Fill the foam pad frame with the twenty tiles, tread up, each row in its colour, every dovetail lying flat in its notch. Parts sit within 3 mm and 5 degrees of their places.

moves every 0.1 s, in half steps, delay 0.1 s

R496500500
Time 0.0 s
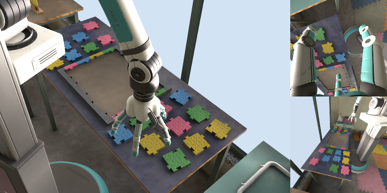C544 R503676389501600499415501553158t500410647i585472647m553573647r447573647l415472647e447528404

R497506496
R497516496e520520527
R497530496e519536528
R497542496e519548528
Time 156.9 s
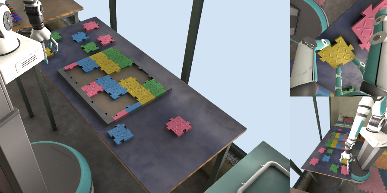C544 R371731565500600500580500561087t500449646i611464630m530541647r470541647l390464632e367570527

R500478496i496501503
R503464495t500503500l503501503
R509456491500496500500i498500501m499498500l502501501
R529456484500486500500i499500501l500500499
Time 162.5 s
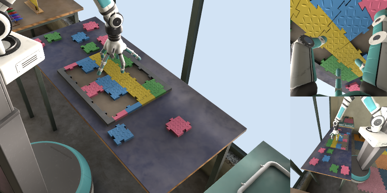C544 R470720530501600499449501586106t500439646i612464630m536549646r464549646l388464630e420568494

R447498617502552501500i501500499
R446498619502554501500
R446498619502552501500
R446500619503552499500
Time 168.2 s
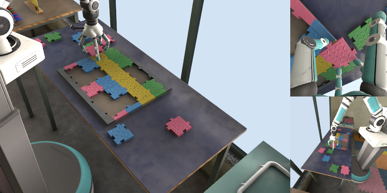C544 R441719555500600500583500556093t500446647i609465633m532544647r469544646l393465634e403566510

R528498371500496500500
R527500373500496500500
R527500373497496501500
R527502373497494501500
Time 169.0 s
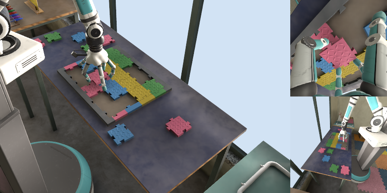C544 R453719501500600500579500561092t500446647i609465633m532544647r469544646l394466635e414560483

R524518390500496500500
R518520414
R512518441500494500500
R508514468
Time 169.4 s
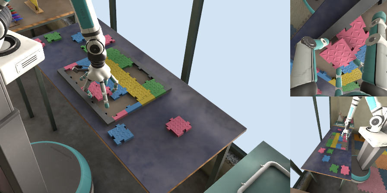C544 R457723480500600500579500561092t500446647i609465633m532544647r469544646l394466635e421562470

R503510486
R498508495
R497508496500496500500
hold
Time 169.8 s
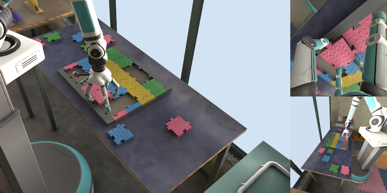C544 R458725478500600500578500563092t500446647i609465633m532544647r469544646l394466635e423564468

R498504499
hold
hold
hold
R497504496504500502500
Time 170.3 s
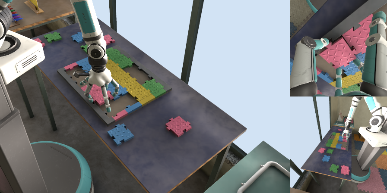C544 R458725478500600499577500564092t500446647i609465633m532544647r469544646l394466635e424564469

R496508498
R497510496
R497510496t500502500m499498500r501498500
R497508496
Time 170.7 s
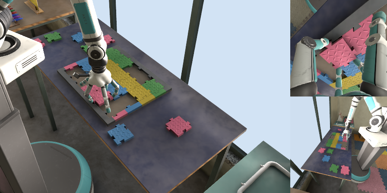C544 R457726478500600500577500564091t500446647i609465633m532544647r469544646l394466635e425565469

R497506496502498501500
Rm499499500
R499504497l499499499
Rt500501500i501500499
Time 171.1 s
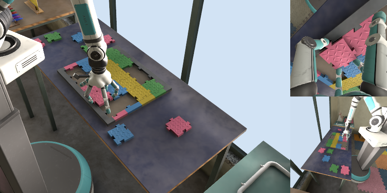C544 R457727478499600500577501564091t500447647i609465633m531543647r469543646l394466635e425566469

Rm500499500r500499500l498499498
Rl498499498
Ri502499498l497499498
Ri503499497
Rt500501500
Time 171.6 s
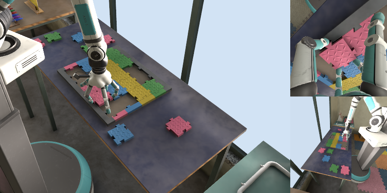C544 R457727478499600500577501564090t500446647i608465634m531543647r469543646l391465633e426566469

hold
Rt500501500i501500499r500500501
Rt500499500i501500500m500501500r500501500
Rm501501500r499501500
Rt500499500
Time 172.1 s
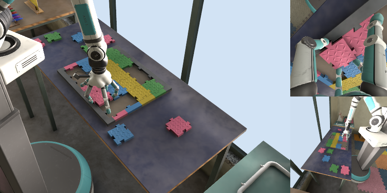C544 R457727478499600500577501564091t500446647i606466635m531543647r469543647l390464632e425566469

Rt500498500m501502500r499501500
R499500497t500496500m503503500r497503500
R499494497503500499500t500494500i501499499m505507500r495507500l499500499
R499486497t500499500i503499498m502502500r498503500l498500498
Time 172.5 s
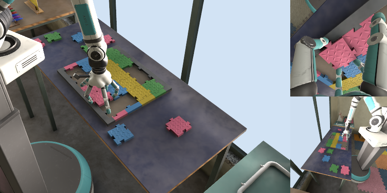C544 R457727478499600500577501564095t500443647i608465634m532545647r468544646l391464632e425566469

R499478493502496501500i504498497m500499500r499500500l498499498
R503472486502490501500i503499497r501498500l498499498
R513472468502476501500i502499498l498499498
R523478451502458501500t500501500
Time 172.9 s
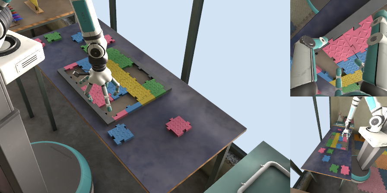C544 R458723477500600500575500566100t500442647i611464631m534547647r466547647l389464630e422562468

R534488430503440499500
R542496416503428499500
R545500410500420500500
R546504409498416499500
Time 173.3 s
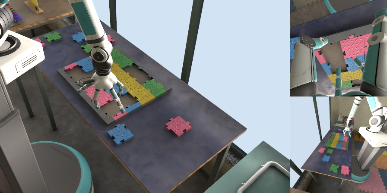C544 R464719467500600501549499587099t500443647i613463629m534546647r466546647l387463629e421562459

R546508409498416499500
R545512410500418500500
R543516414500424500500
R537518420499430497500
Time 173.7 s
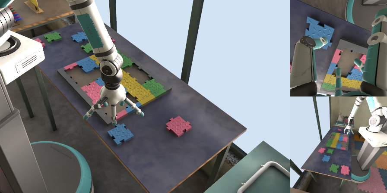C544 R474720448500600501490499600099t500443647i612463630m534546647r466546647l387463629e425567449

R527518439499444497500
R518518460500462500500
R510514478500480500500
R501510489500492500500
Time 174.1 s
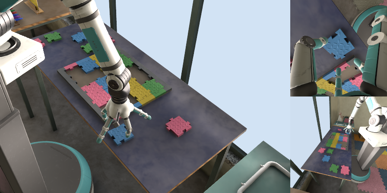C544 R482724432500600501444499583099t500443647i612463630m534546647r466546647l387463629e429573441

R498508495
R497508496
hold
hold
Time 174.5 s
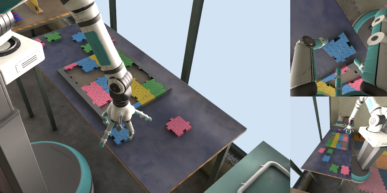C544 R483726431500600500441499581099t500443647i612463630m534546647r466546647l387463629e430575440

hold
hold
hold
R496502500
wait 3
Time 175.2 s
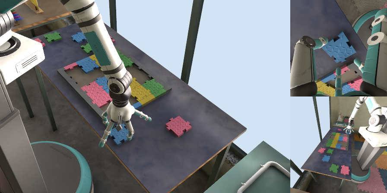C544 R483726431500600500441499581099t500443647i612463630m534546647r466546647l387463629e430575441

R496508495
R494516494
R493522496
R495524497t500502500m499499500r501499500
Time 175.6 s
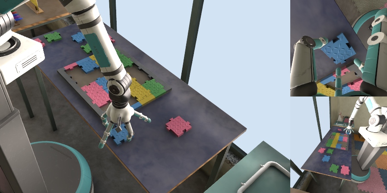C544 R482728431500600500442499581099t500443647i612463630m534546647r466546647l387463629e431576440

R496520498t500505500m497496500r503496500
R496514498
R496508498t500505500m497496500r503496500
Rt500505500m497496500r503496500
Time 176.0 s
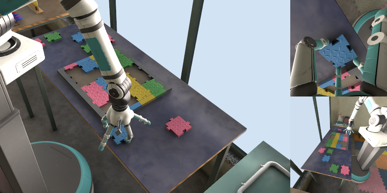C544 R482731431500600500441499581090t500447647i612463630m532543647r468543647l387463629e433578439

Rt500502500m499499500r501499500
Rt500502500i499501501m499498500r501499500l503501503
Rt500503500i498501502m498498500r501498500l505502504
R498500499t500503499i497501502l505502505
R498490499i497501503l504501503
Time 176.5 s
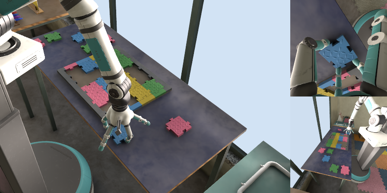C544 R482732431500600500441500581087t500449647i611464630m530542647r470542647l390464631e433578439

R496478498
R496466500i496501503m499497500r502498500
R494456506i499500501l501500501
R486456529
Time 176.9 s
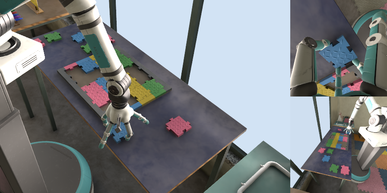C544 R482727431500600500441500581085t500450646i608465633m530542647r470541647l394465634e431575440

R475464554500498500500i499500500m499498499
R464480585i500500499
R457492607
R452498620502498501500i499500501r500499500
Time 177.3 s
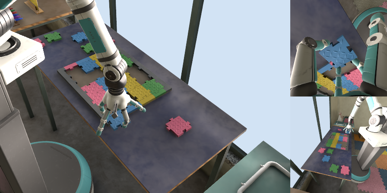C544 R477719443500600500441500581084t500450646i606465635m530541647r471540647l394465635e425567448

R450500623503496499500
R449500622
R449500622502498501500
R450500623502498501500
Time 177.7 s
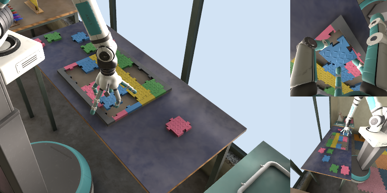C544 R467719469501600499439501580084t500450646i606465635m530541646r470540647l394465635e422562463

R452502624503496499500
R452506624
R450512623504498502500
R453516618504498502500
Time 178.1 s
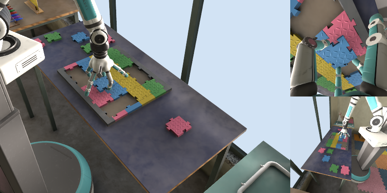C544 R457719496501600499438501578084t500450646i605465635m530540646r470540647l394465635e417560479

R459520608
R468520583502498501500t500502500m499498500r501499499
R478518556502498501500
R489514528
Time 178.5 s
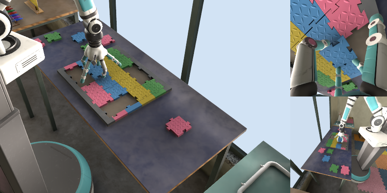C544 R448723519500600499437501578084t500450646i605465635m530540646r471540647l394465635e414563493

R497510510t500502500r501499500
R500510500
R499510497
hold
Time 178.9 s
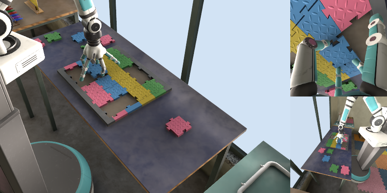C544 R447725524500600500437500577083t500451646i605465635m530540646r471540646l394465635e414565497

hold
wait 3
R501502498
hold
R500504496503498499500
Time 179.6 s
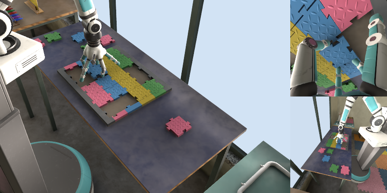C544 R447726524500600500437500577083t500451647i605465635m530540646r471540646l394465635e414565497

R501504494503496499500
R499506493
R500508496
R499508497
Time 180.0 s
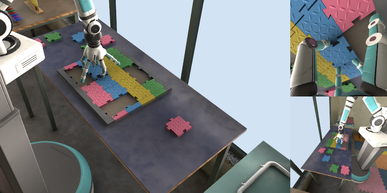C544 R447727523501600501435500576083t500451647i605465635m530540646r471540646l394465635e415566497

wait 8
R500502496
hold
hold
Rt500502500m498498500r500499500
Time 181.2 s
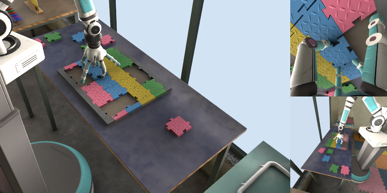C544 R447727523501600500435500576082t500451647i605465635m529540646r471540646l394465635e416566497

hold
Rm499499500
Rt500501500
Rt500499500m501500500r500501500
Rm501501500
Rt500498500r499501500
Rt500498500m501502500r499502500
R499500497t500496500m503503500r498503500
R499494497t500495500i502499498m504506500r497505500l498499498
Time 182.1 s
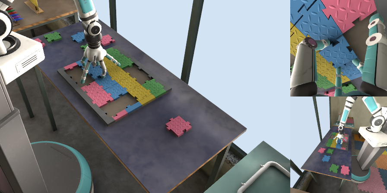C544 R447727523501600500435500576085t500449647i605465635m530541646r471541646l394465635e416566497

R499486497t500499500i504499496m501502500r499501500l496499496
R498478504503496499500t500497500i506499495m502503500r498503500l495499495
R499472513500490500500t500497500i505499496r498502500l495499496
R500472541500476500500i504499497l496499497
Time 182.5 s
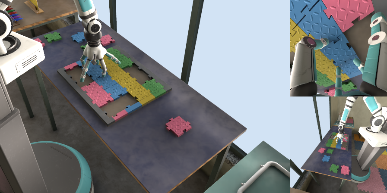C544 R447725524501600501435500576093t500446647i609465633m533545646r469544646l392465633e414564496

R502474574500458500500
R501484606500440500500r499501500
R502494629500428500500
R503500639502424501500
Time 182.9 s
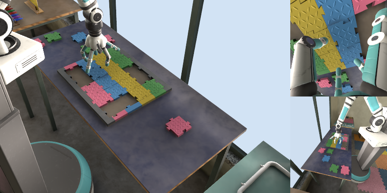C544 R448719539501600500416501553098t500443647i613463629m534546646r467545646l387463629e409563501

R502500641502422501500
R502504641500420500500
R502508641500422500500
R502514633502426501500
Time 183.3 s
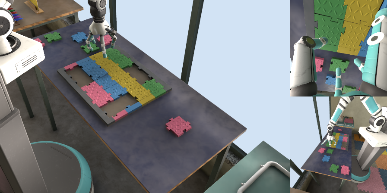C544 R449720570500600500400500498098t500443647i613463629m534546646r467546646l387463629e407572515

R501516622502432501500
R497518588502448501500
R496520553500464500500
R499516522500482500500
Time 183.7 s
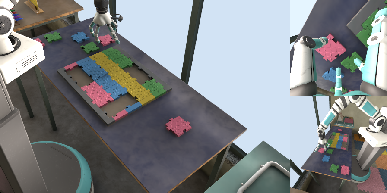C544 R449723596500600499413499450098t500443647i613464629m534546646r467546646l387463629e406585527

R496514503499494502500
R493514487499498502500
R492516482499500502500
hold
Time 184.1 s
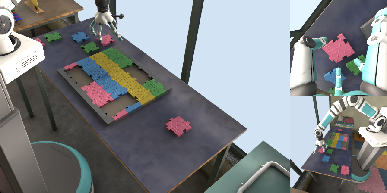C544 R450725601500600500418500442098t500443647i613464629m534546646r467546646l387463629e406589530

hold
hold
R492516477
R493524476
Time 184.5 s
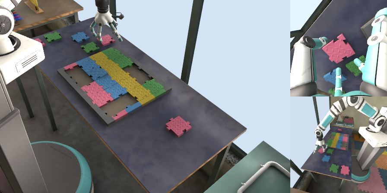C544 R450725601500600500418501443098t500443647i613464629m534546646r467546646l387463629e406589530

R491534475496502503500
R489536478t500502500m499499500r501499500
R488532480t500505500m497496500r503496500
R490522481
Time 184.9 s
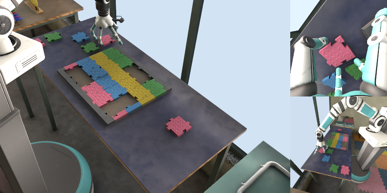C544 R450730600500600500417500444097t500444647i613464629m533546646r467546646l387463629e407592530

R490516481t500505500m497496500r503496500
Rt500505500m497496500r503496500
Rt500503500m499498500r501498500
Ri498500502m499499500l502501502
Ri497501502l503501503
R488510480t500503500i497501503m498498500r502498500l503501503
